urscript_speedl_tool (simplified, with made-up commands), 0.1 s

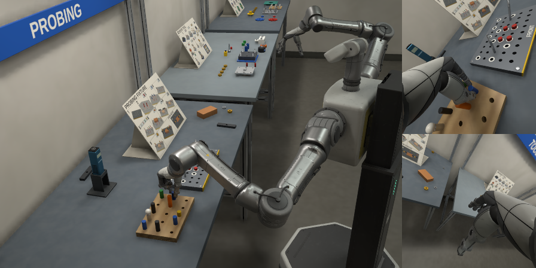R 446 702 2124, 0 100 0, -82 0 58, 104, tips 9 -10 133, 25 112 135, 7 113 135, -11 113 131. L -159 946 1258, 0 100 0, 63 0 -77, 6, tips 16 -34 134, 17 -66 136, 7 -47 80, -11 -43 71. Base. Camera 1000, -3 48 87, 100 5 0

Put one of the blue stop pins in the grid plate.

right: speedl(in_tool([0.000, 0.000, 0.000, 0.00, 0.00, 0.00]), a=5)
right: rq_move(0)
right: set_thumb([0.000, 0.000, 0.000])
right: set_index([0.000, 0.000, 0.000])
right: set_middle([0.000, 0.000, 0.000])
right: set_ring([0.000, 0.000, 0.000])
left: speedl(in_tool([0.000, 0.000, 0.000, 0.00, 0.00, 0.00]), a=5)
left: rq_move(255)
left: set_thumb([0.011, -0.045, -0.013])
left: set_index([0.011, 0.041, -0.010])
left: set_middle([0.002, 0.003, -0.013])
left: set_ring([0.000, 0.003, -0.013])
set_base([0.000, 0.000, 0.00])
